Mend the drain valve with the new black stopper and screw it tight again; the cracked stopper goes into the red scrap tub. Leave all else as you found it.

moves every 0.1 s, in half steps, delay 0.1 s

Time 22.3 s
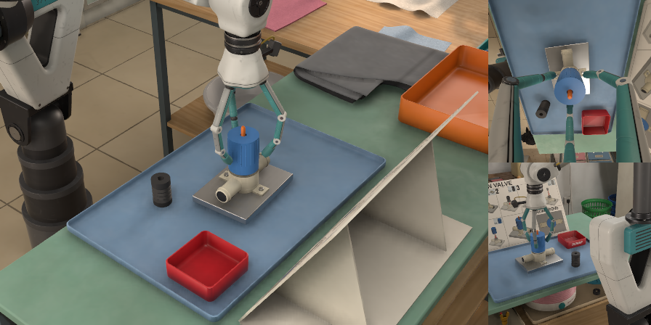C536 R497688507500600500512500401065t500461699i534519700m467520700e423579465

R498496504500600500500e498466536
R500498504500556500500
hold
R500498502
hold
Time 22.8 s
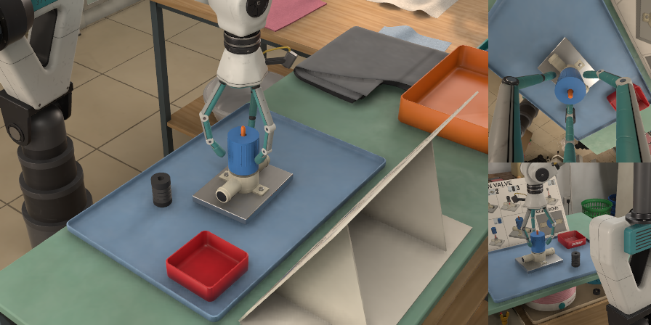C536 R497688507500600500468500405065t500461699i534519700m467520700e423574470

hold
hold
R500498504498498500500t500502501i496499500m503498500
R500498504498496500500t500504501i495497500m504497500
R500498504500492500500t500505500i495497499m504497499
R498498502500488500500t500506500i495497500m505497500
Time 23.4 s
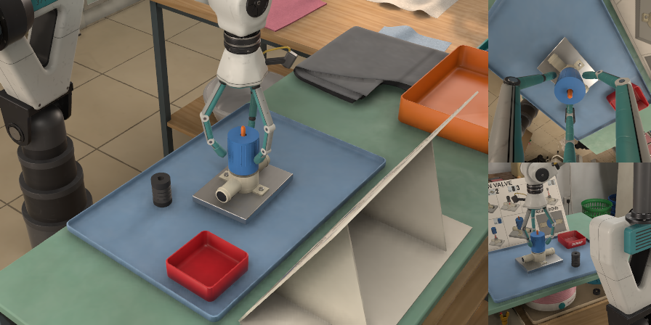C536 R497688507500600500470500405058t500464700i530517700m470518700e423574470

R498498502500482500500t500505500i495497500m504498500
R498498502500474500500t500505500i499500500m500501500
R500498504500454500500t500505499i493496498m506497499
R500496502500432500500t500513496i483489494m518491495
R500496502500400500500t500521494i472483491m528484491e504538464
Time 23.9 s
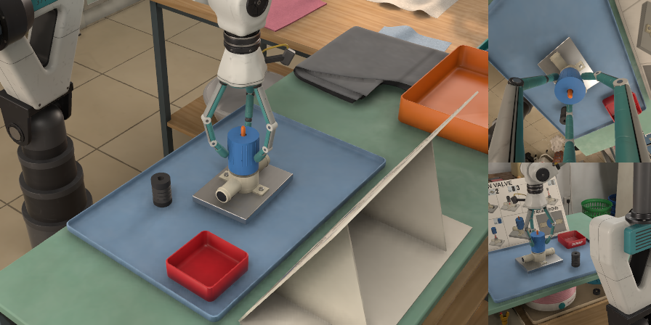C536 R497688507500600500488500401051t500469700i528517700m471516700e423577467

R498494502500374500500t500522494i471482490m530484490
R500494504498358500500e505548458
R498494502500350500500t500521494
R500494502500348500500i472483490m530485490e504552460
R500494502500346500500m530486490
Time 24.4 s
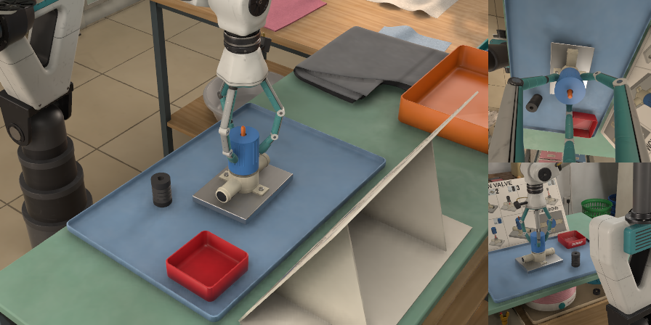C536 R497688507500600500570500429049t500470699i527516699m472515699e424587458

R500494504500346500500e506544472
R500494504500346500500
R500494504500348500500
R500494504500348500500e505546476
R500494504500346500500
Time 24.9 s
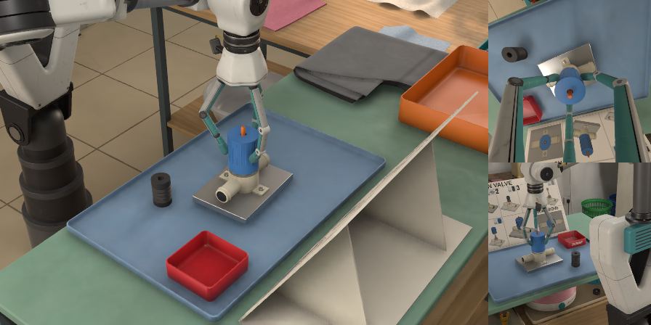C536 R497687507500600500596500528049t500470699i527516699m472515699e425596453

R500494504500346500500e505536484
R500494504498346500500
R500494506498346500500
R500494506498346500500e509538489
R500494506500346500500
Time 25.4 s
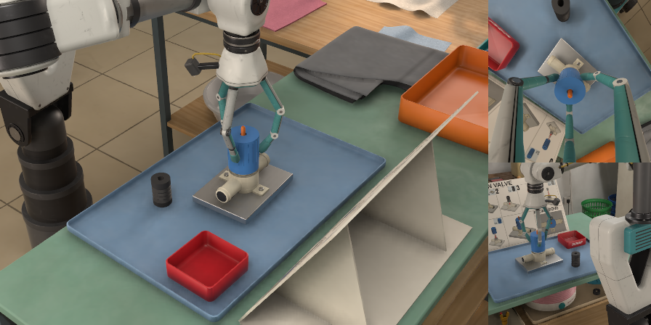C536 R497687507501600500521500598049t500470699i527516699m472515699e426604449

R500494506500346500500e505530490
R500494506500346500500
R498494506498346500500
R498494506498348500500e504532492
R498494506498348500500
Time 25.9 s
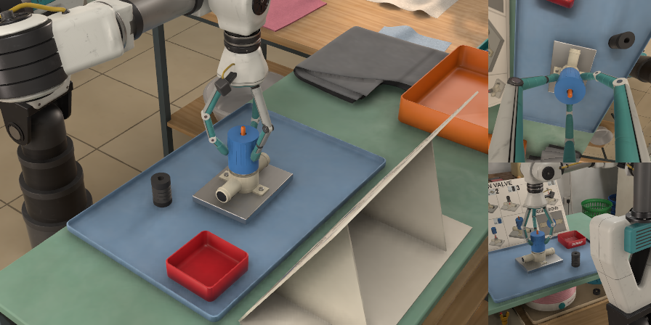C536 R497687507500600500423500564049t500470699i527515699m473515699e427611448

R498494504500346500500e502524494
R498494504500346500500
R498494504500354500500
R498494504500394500500
R498494504498440500500
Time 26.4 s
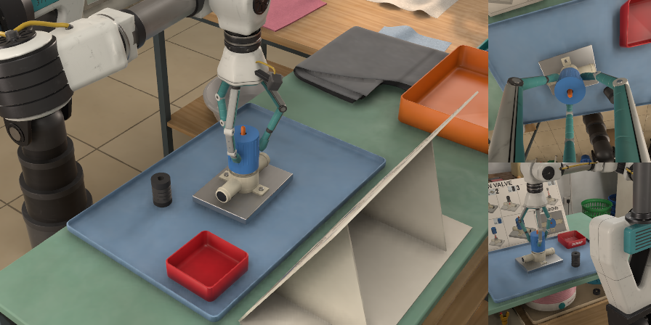C536 R497687507500600500406500465049t500470699i528516699m473515699e428616447

hold
hold
Ri471484490m530487490
hold
R498498502
hold
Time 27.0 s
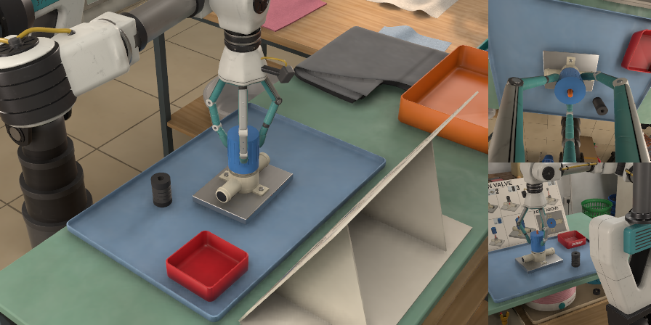C536 R497687507500600500413500450049t500470699i528516699m473516699e428617447

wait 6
R498496502500502500500t500515496i479489494m521490494
R498494504500504500500t500504499i494497499m506497499
R498494504500508500500t500499500i501500500m499500500
R498494504500512500500t500499500i501501500m499501500
R498496502500524500500t500499500i501501500m498501500
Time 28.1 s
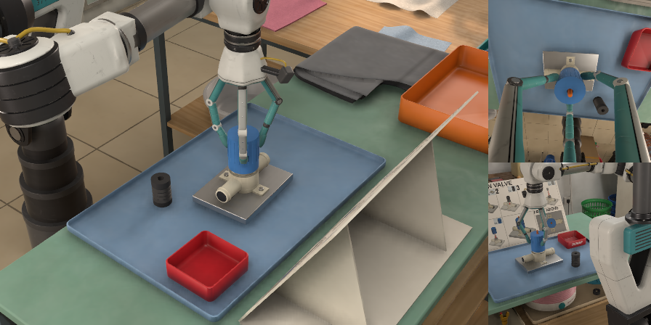C536 R497687507500600500412500453053t500468699i530516700m472516699e428617447

R500498502500540500500t500498500i501502500m498501500
R500500502500574500500t500495500i503503500m495503500
R500502504500606500500t500494500e496482502
R500500504500630500500
R500498504500642500500t500499501
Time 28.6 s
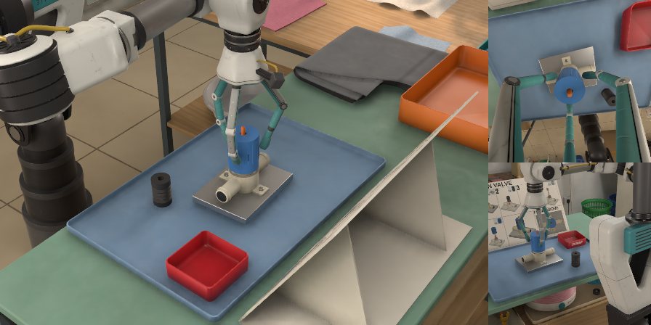C536 R497687507500600500400500495064t500462699i533519700m467519699e428614447

R500498502500644500500e496474506
R500498502500646500500
R498498502498644500500
R498498504498646500500e498474508
R500498502500644500500
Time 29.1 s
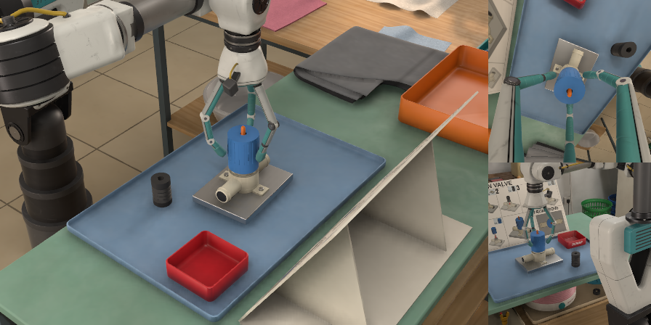C536 R497687507500600500443500582064t500461700i533519700m467519699e427609448

R500498502500646498500e492466507
R500498504500644498500
R500496504500638500500
R500498504500600500500
hold
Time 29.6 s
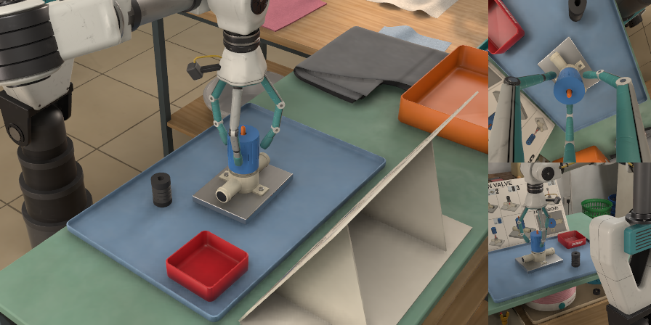C536 R497687507500600500538500592064t500461700i533519700m467519699e426603450

R500498502500520500500
hold
hold
hold
R498498502500498500500t500506500i495498500m504497500
R498498502500496500500
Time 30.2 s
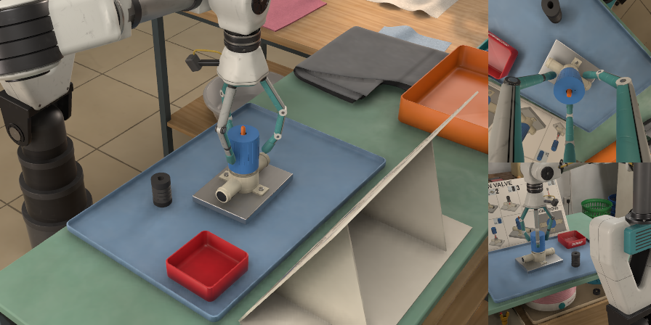C536 R497687507500600500552500585064t500462700i533519700m467519699e426603450

R498498502500492500500t500506500i495497500m504497500
R500498504500488500500t500506500i495497500m504498500
R500498504500482500500t500501500i495497500m504498500e500500500
R500498504500474500500t500505499i496497499m505498499
R500498504500454500500t500514496i486491496m515492496
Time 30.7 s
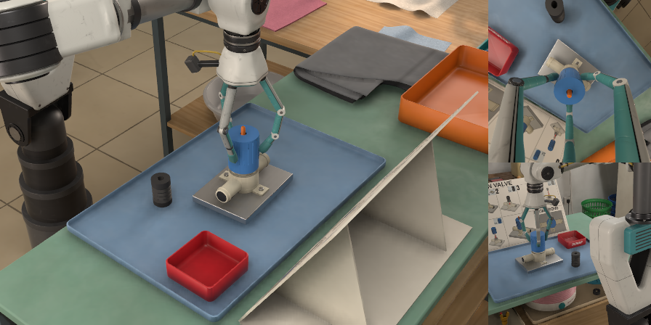C536 R497687507500600500545500589052t500467700i527516700m471516700e426603450

R500496504500432500500t500523493i476485491m525486492
R500494504500400500500t500525492i472483490m529484490e503526490
R500494504498374500500t500524493
R502492504498356500500e501528490
R500492504500350500500e505530490
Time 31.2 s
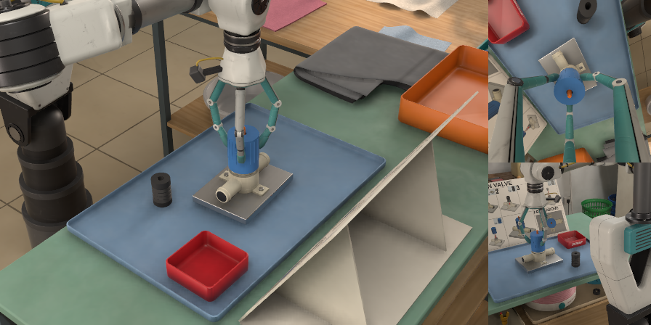C536 R497687507500600500487500599049t500469699i526516699m472516699e427607449

R500492506500348500500e502528492
R500492506500346500500e504532492
R500494506500346498500e501530490
R500494506500346500500
R500492506500346500500m527483491e504530494
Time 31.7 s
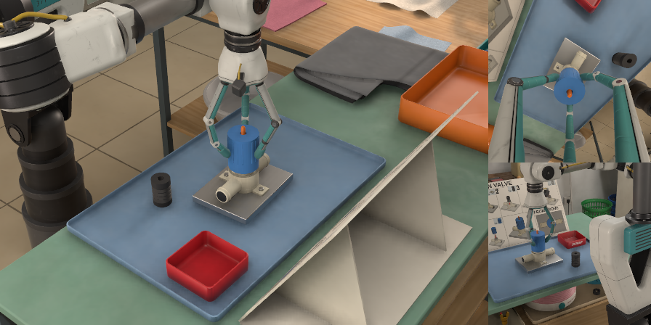C536 R497687507500600500407500537049t500469699i526515699m473516699e428613447

R498492506500354500500e502526494
R498494506500394500500e498516494
R498494506500440498500
Rm527481491
hold
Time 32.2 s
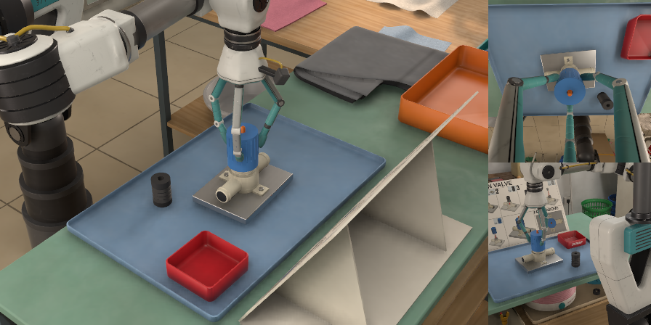C536 R497686507500600500408500461049t500470699i526516699m472517699e428616447

R500498502
hold
R500488502500502500500
R500472502500504500500
R500444504500508500500
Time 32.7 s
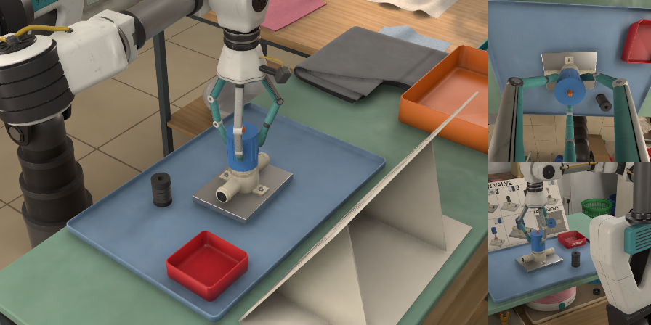C536 R497685507500600500408500460049t500470699i526516699m472516699e428615447

R498416504498512500500
R498396504498514502500
R500388504500514502500e491442515
R495398512500514502500
R488420527500516500500
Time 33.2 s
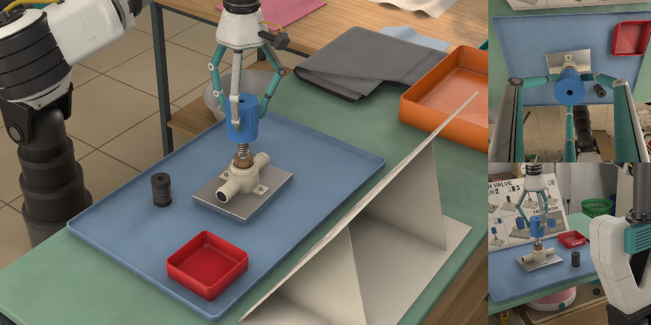C536 R497666508500600500405500469049t500470699i526516699m472516699e427606450

R477458551498516500500
R467500574500518502500
R461542588500518502500t500522494i474482490m528481490
R460576590500518502500e523514513
R461598586500518500500e529522516
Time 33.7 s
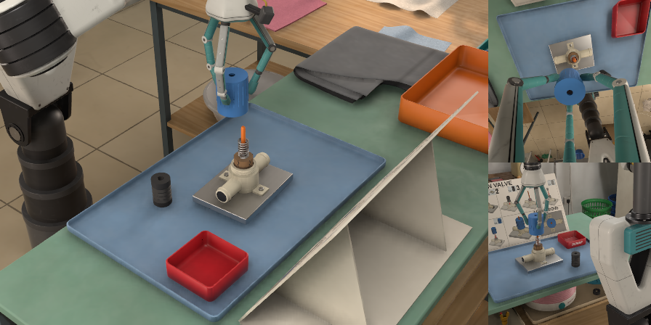C536 R490669522499600500402499482049t500470699i526516699m472516699e430602454

R463606582500516500500e533532516
R465608578500516500500e537538518
R468606570502516502500e535542516
R474600557502514500500
R482592537502514500500
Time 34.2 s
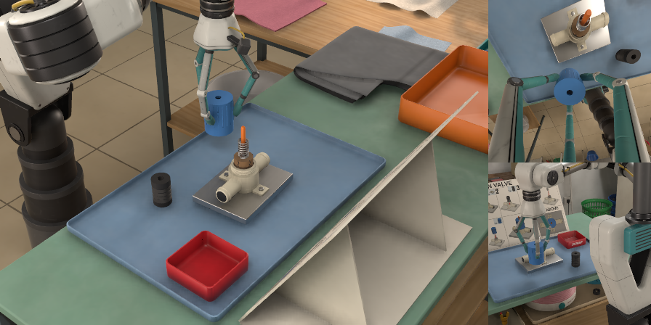C536 R484691536499600500400499493049t500470699i526516699m472516699e437609458

R491580521500512500500
R495564510500510500500
R498544506
R498526502
R498512502
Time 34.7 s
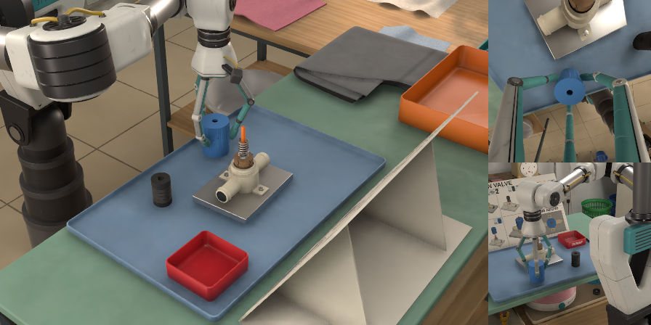C536 R483702538498600500400498498049t500470699i526516699m472516699e440616459

R500506502
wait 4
Rt500511498i486491496m514490496
R500498504t500499500i500500501m500500501
R500496504i501500500m499500500
R500494504t500499500i501501500m499501500
R500494502t500499500i501501500m499501500
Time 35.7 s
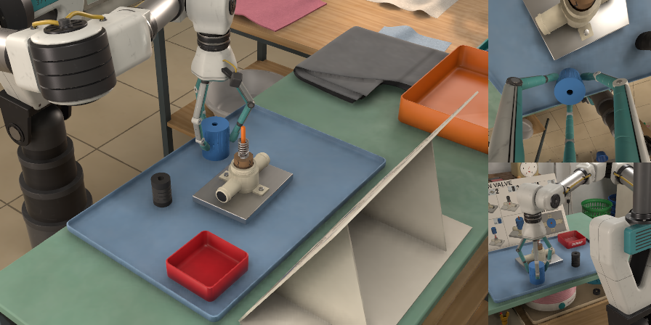C536 R483702538499600500400499498054t500467699i528517700m470517700e440616458

R500490502t500498500i502501500m498501500
R498482502t500494500i506503500m495502500
R498470502500500498500
R498454504m498501500e488470497
R498442504
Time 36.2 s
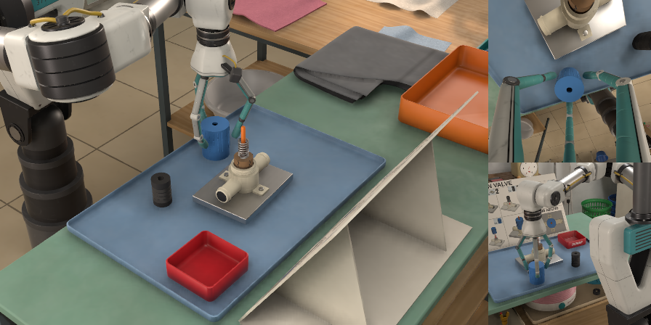C536 R483698538499600500400499498065t500461699i533520700m466520700e439614458

R500442502498500498500
R500452502
R500470502
hold
hold
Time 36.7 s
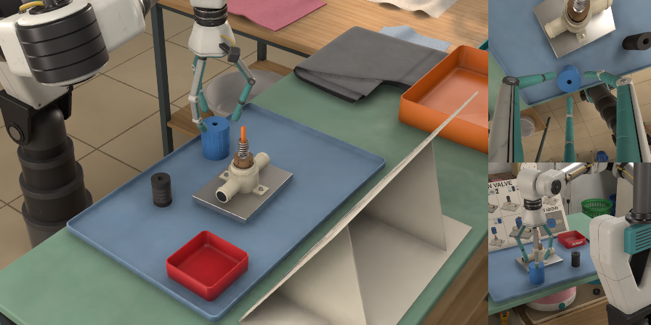C536 R483690538500600500400500498065t500461699i534520700m466520700e438609459

hold
hold
R504486492t500505501i495497500m505497500
R511474477t500511501i490494500m510494500
R523452455t500512500i490493500m511494500
R530434436t500513500i489493500m511494500
